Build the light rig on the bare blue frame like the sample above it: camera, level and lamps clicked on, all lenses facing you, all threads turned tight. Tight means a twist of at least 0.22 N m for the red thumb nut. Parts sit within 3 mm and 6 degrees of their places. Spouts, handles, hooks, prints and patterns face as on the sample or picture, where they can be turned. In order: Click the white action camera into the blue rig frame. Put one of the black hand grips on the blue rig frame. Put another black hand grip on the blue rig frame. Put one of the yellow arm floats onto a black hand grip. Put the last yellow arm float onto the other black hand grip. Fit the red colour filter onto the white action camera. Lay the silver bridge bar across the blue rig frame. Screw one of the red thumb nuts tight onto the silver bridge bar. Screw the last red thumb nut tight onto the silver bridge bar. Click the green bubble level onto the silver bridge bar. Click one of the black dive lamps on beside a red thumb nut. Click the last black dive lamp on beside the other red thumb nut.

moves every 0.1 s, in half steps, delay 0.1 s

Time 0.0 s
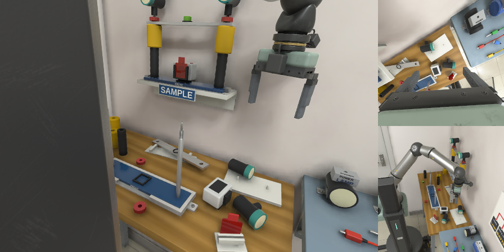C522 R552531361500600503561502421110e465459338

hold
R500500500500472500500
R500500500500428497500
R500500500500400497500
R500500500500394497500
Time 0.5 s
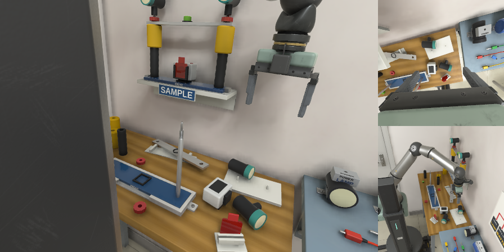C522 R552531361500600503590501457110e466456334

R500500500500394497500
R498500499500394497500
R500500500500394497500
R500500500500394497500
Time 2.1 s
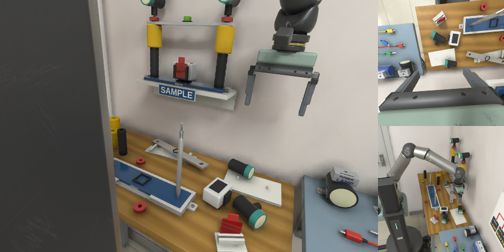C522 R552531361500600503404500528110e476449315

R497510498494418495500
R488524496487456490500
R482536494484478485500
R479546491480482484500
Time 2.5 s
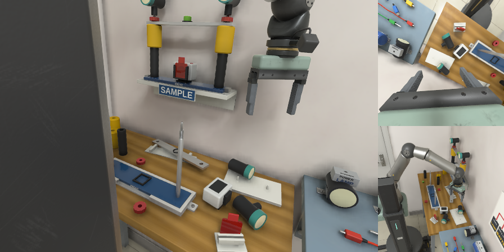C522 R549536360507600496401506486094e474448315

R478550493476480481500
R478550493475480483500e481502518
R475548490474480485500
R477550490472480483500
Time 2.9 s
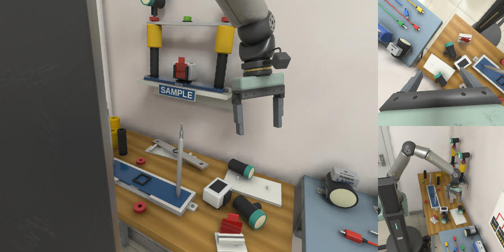C522 R544547358522595479406514469094e470449320

R476548491472482483500
R476548491473482486500
R476548491471482488500
R475548493470482486500
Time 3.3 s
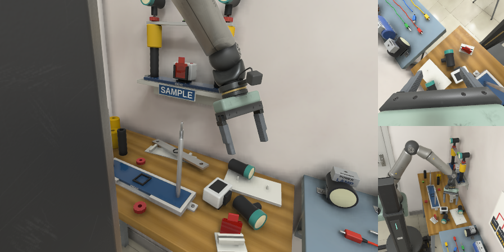C522 R539558356536586464414516452094e465452329

R476546491470482486500
R476546491471482488500
R475546493471484488500
R475544496470484486500
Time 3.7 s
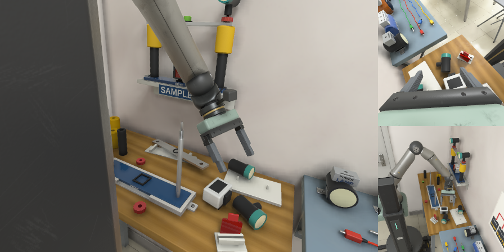C522 R534568355550572452423511437094e459460341

R477544494470482486500
R477544494471482488500
R478540495475484490500
R484532498479488491500
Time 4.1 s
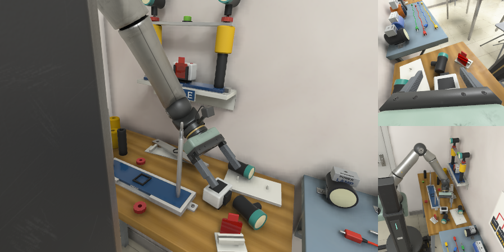C522 R529578354563555445433503426094e452471353

R490520497487492494500
hold
hold
hold
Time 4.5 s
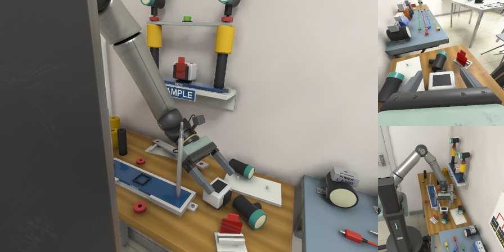C522 R527580353566550444435500424094e449475357

hold
R500516500
R500532500
R500536500
R500534500e508526516
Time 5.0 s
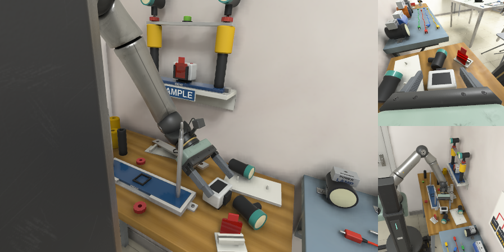C522 R527585353566550444435500424094e450479359

R500534500e508526516
R500530500e504524514
R499518502e502514507
Re500506503
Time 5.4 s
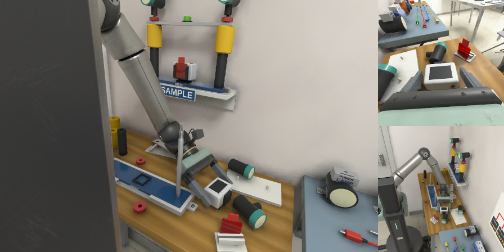C522 R527592353566550444435500424094e451484362

hold
R500500500498500499460
R500500500498500499460
R500500500500500500460
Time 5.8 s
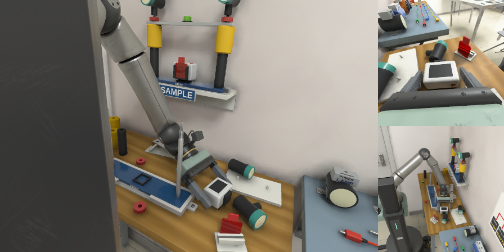C522 R527592353566550444435500424071e451484363

R500498500502500501490
R500498500500500500490
R500498500500500500490
hold
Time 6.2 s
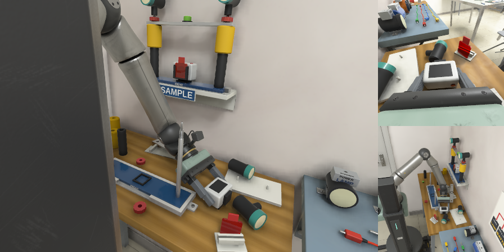C522 R527592353566550444435500424072e451484362

hold
R500500500
hold
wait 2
R500476500
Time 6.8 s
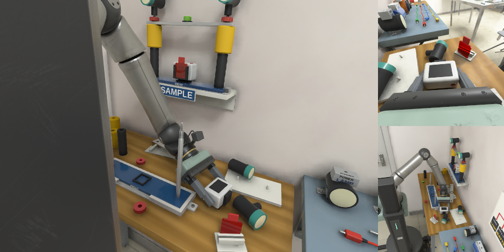C522 R527592353566550444435500424072e451484362

R498456503
R486452512505498507500
R473458522510496516500
R461472530516496525500
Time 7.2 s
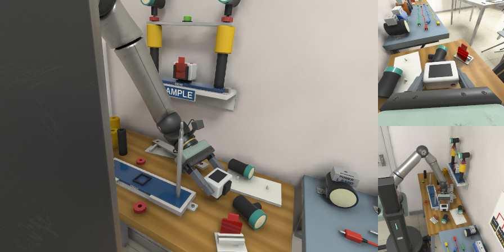C522 R524583356564557447437499423072e450473355

R453488537518496529500
R447494538516496531500
R443494537517496534500
R442494531514496537500
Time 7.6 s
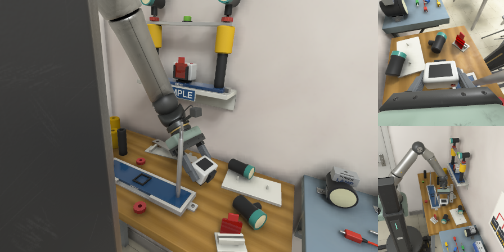C522 R513581364549577458440495420072e454462345

R439496526512498537500
R436496523509498537500
R434496516506498538500
R433496511503500538500
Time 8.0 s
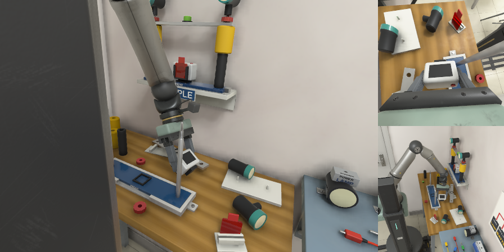C522 R498580369526590465444484418072e459457338

R431496507499502537500
R432498500496502538500
R431498494496502538500e533502490
R430498488492502537500
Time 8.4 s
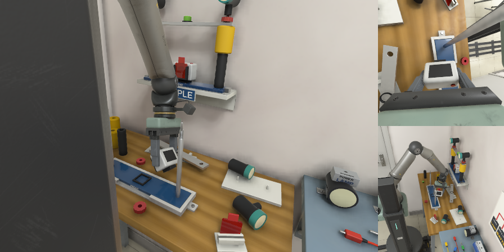C522 R483579370499593464450468419072e465456334

R433498485489502537500
R443498485488502531500
R457498487492496527500
R476500491504464531500
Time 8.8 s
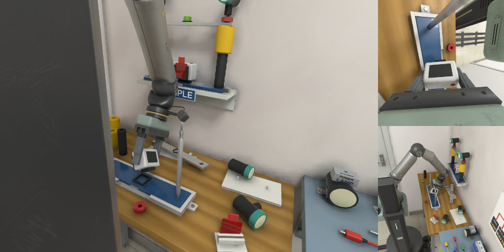C522 R471579367478588457461452422072e470458335

R492500497516430541500
R498500499521416545500
R500500500524414544500
R502498501525414543500
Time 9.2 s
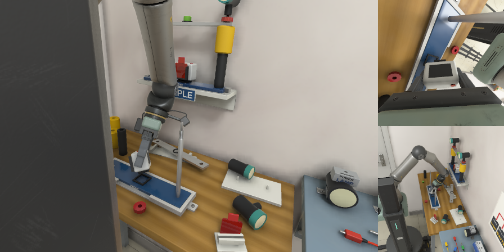C522 R469579366476587456527463411072e477460333

R503498500524414544500
R500500500524414544500
R500502500522420540500e541514487
R500514500513450526500
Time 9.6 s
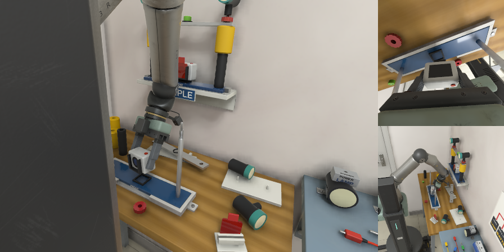C522 R470579366476587456584495445072e485462330

R500526500
R500518500
R500504500
hold
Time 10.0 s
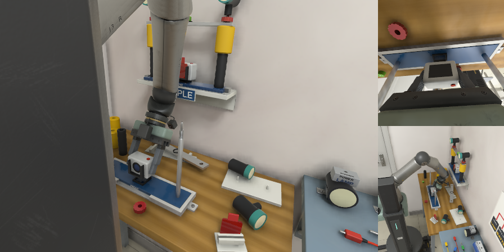C522 R470583366476587456587500451072e488465332

hold
hold
R500508500502498501500
R498516499503498500500
R500516497
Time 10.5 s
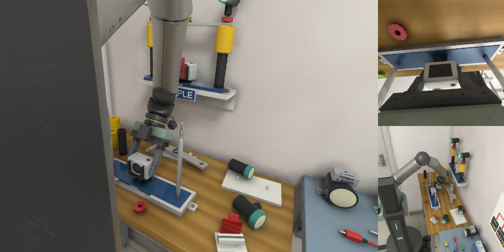C522 R470585366476587457588500452072e488465332

R500512500
R500510500
R500508500
R500508500
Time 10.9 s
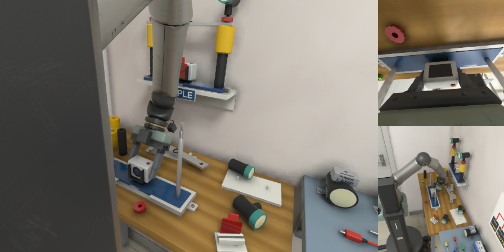C522 R470586366477587457588500452072e488466333

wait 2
R500502500
R500498500497500500500
R500502500
R500508500
